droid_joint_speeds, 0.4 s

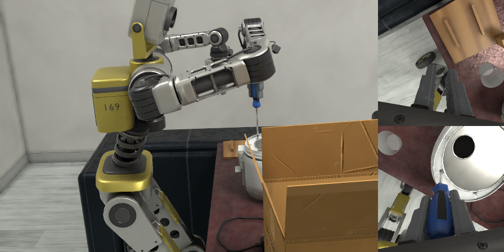R joints 104 5 -83 90 -77 100 -132, 374 50 322, 2 -3 -100, 63 -77 4, 24. L joints 96 96 -87 127 96 -99 74, 290 391 243, -1 0 -100, 69 -73 0, 15. Torso joints 395. Base. Camera 128 -1618 817, 1 94 -33, 100 -4 -7

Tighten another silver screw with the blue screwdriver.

[-0.02, 0.11, 0.01, 0.02, 0.07, -0.08, 0.48, 1.00, 0.00, 0.01, 0.00, 0.00, 0.00, 0.00, -0.01, 0.87, 0.000, 0.000, 0.000, 0.000]
